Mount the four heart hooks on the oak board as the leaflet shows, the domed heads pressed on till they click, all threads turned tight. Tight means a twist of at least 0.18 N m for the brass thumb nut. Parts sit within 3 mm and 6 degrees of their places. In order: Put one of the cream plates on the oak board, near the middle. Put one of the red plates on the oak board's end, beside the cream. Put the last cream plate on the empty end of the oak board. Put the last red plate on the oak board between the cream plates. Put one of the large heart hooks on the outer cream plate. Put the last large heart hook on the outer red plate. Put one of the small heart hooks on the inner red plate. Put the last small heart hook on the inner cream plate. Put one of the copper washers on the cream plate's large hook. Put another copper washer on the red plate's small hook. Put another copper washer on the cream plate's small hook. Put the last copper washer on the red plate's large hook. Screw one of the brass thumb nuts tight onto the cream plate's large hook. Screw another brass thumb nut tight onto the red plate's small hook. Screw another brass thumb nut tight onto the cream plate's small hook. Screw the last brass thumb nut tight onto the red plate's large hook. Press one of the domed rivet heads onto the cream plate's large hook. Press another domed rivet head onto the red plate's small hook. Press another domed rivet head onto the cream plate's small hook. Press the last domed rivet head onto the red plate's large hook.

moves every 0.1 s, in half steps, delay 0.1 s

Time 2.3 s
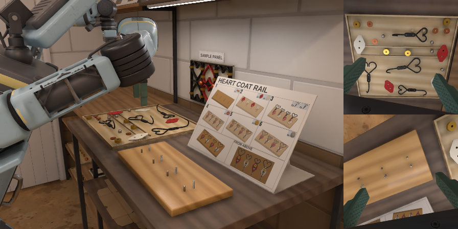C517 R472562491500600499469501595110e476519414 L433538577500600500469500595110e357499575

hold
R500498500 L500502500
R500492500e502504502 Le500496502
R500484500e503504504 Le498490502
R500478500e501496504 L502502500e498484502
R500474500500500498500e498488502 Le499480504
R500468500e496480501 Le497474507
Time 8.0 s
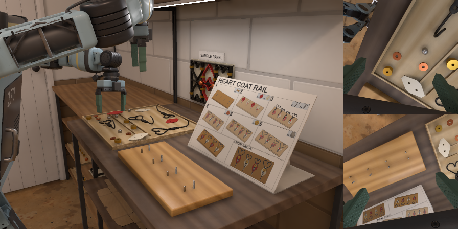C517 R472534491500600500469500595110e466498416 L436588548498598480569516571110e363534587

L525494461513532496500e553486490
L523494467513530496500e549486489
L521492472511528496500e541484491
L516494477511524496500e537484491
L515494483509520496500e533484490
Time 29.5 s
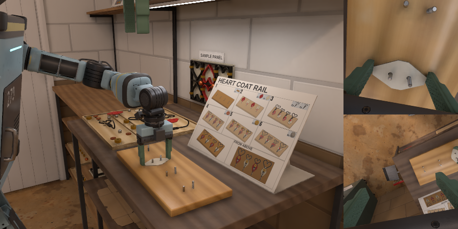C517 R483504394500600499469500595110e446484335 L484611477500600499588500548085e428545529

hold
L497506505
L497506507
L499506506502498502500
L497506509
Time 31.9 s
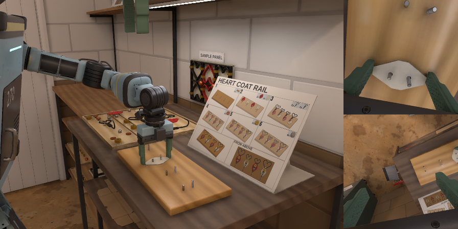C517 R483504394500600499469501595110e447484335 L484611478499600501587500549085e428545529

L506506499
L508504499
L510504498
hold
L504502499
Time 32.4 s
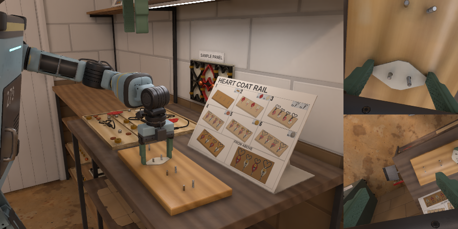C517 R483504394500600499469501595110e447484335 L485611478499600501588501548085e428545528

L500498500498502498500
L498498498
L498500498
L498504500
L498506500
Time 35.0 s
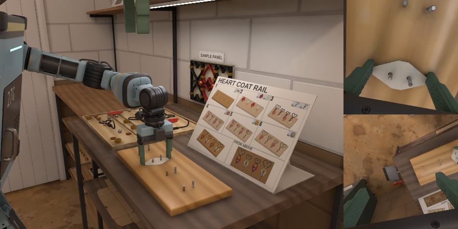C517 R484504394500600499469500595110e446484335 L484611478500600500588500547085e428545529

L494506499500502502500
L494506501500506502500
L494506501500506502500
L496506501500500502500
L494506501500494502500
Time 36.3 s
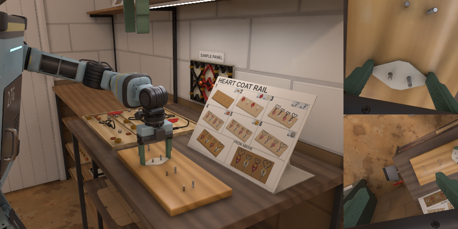C517 R483504394500600499469501595110e447484335 L484611478500600500587500549085e428546530

hold
hold
hold
L495498505500502500500
L487488519500504502500
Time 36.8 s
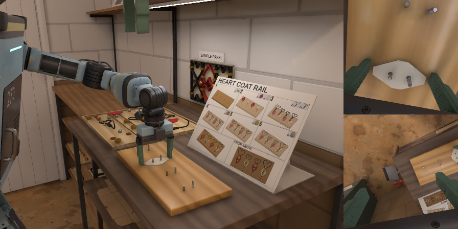C517 R483504394500600499469501595110e446484335 L484611478500600500587500548095e428546529

L477482541
L463486568
L455492589500500500507
L452498596
L450500596e446490585
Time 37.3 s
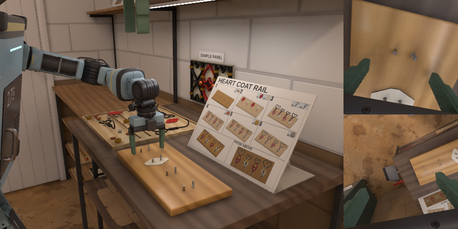C517 R483504394500600500469500595110e447484335 L477608492500600500588500547097e421545545

L450500594
L452498596
L450500596
L450500596
L450500596
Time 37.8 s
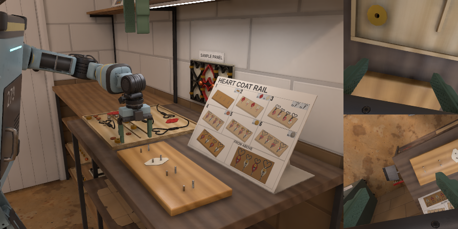C517 R483504394500600500469500595110e446484335 L462607521500600500588500547102e404543567

L452500596
L452500596e427478548
L450500594e426476542
L450500596e425480536
L452500596e426480530
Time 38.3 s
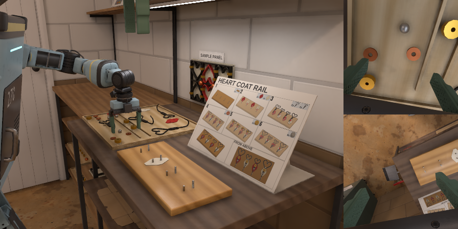C517 R483504394500600500469500595110e447484335 L448607548500600500588500547102e383538581

L450500596
L452498596
L455500598
L459500599
L465500600
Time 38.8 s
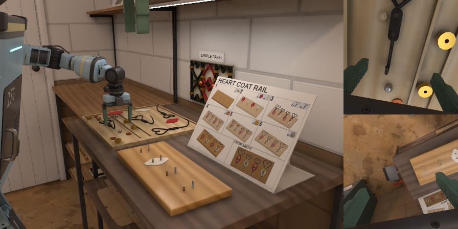C517 R483504394500600500469500595110e447484335 L435607574499600500588501547102e363533587

L468500603
L472500605
L478500606
L480500605
L480502605e508496501
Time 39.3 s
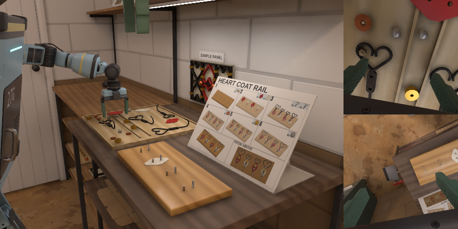C517 R483504394500600500469500595110e447484335 L427607603499600500588501547102e355531588

L482506603e520500498
L485508594e526506497
L485510574
L490510547
L498504521
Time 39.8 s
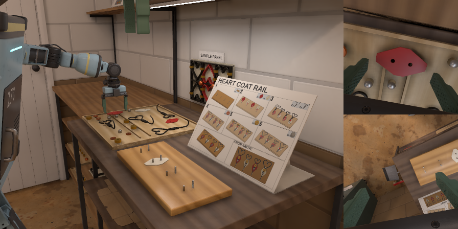C517 R483504394500600499469501595110e447484335 L422609628499600500588501547102e360532588

hold
hold
L498506498
L496514499
L495516497
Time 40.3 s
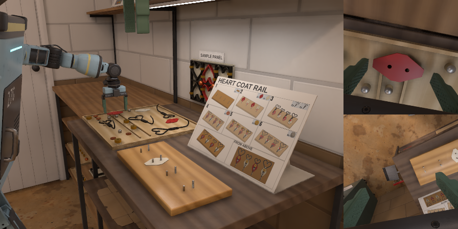C517 R483504394500600499469501595110e447484335 L422610629499600500588501547102e361533588

L497516496500500498500
L498510498
L500504500
hold
L500502500500500500473
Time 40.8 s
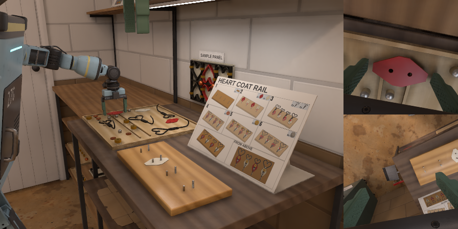C517 R483504394500600499469501595110e447484335 L422613628500600500588500547102e361534588

hold
hold
hold
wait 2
L508488486
L517478470
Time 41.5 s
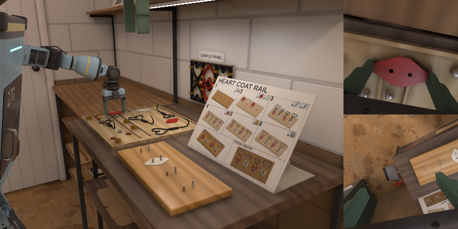C517 R483504394500600499469501595110e447484335 L422613628500600500588500547085e361534588

L533478445
L545484421
L551490410
L550494408
L550496408e530500497
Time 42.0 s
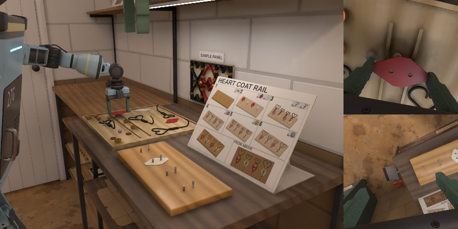C517 R483504394500600499469501595110e447484335 L431608612500600501588500547085e361532588

L551496410
L552494407
L552496407
L550496408
L548496408
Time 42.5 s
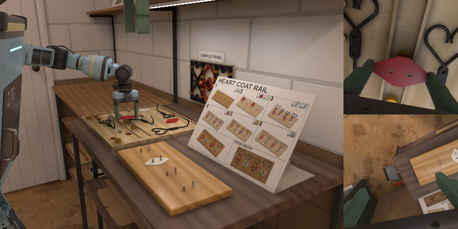C517 R483504394500600499469501595110e447484335 L445607586500600500588500547085e370534586

L546494406e556506482
L544494407e557504479
L541496403e557506476
L535498400
L530494399
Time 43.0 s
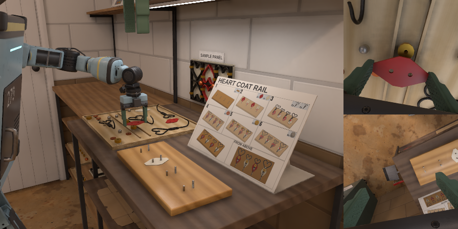C517 R483504394500600499469501595110e447484335 L458606560500600500588500547085e385536581

L527496400
L526494398
L527494400
L527496400e561504454
L524496398
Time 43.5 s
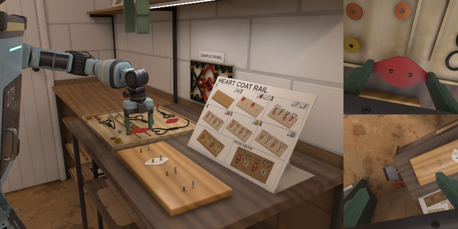C517 R483504394500600499469501595110e446483335 L465605532500600500588500547085e400540571

L524494398
L524496398
L524500398
L523504404
L519504423500500500500e541500444
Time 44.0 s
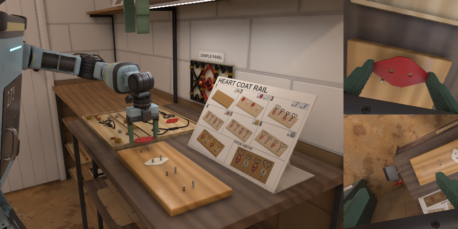C517 R483504394500600499469501595110e446483335 L472604504500600500588500547085e415542556

L512502445
L507498472
hold
hold
hold
